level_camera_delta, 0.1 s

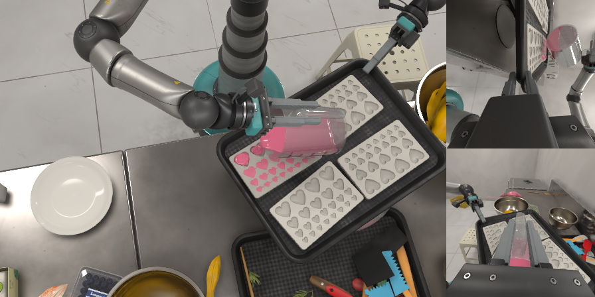R 193 863 392, 95 28 12, 12 1 -99, 22. L 378 1047 594, -64 37 -67, -25 -93 -27, 17. Camera 1198, 2 94 34, 100 -2 0

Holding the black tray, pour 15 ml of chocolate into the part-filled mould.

R492501496501501494478 L500502501500500500497
